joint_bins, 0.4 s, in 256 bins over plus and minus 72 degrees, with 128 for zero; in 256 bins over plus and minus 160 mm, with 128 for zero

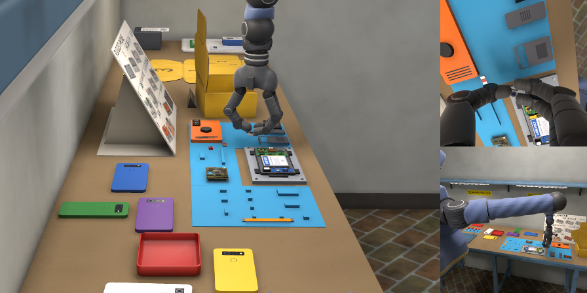R joints 100 51 -125 84 -63 8 -52, 812 -518 45, 1 0 -100, -100 8 -1, 4, tips 0 -15 159, 15 8 159, -15 15 161. Torso joints 744. Base. Camera 514 1229 622, 20 -92 -33, -97 -22 3

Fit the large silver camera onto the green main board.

130 128 125 138 130 124 95 0 128 128 128 128 128 128 128 128 128 128 128 128 128
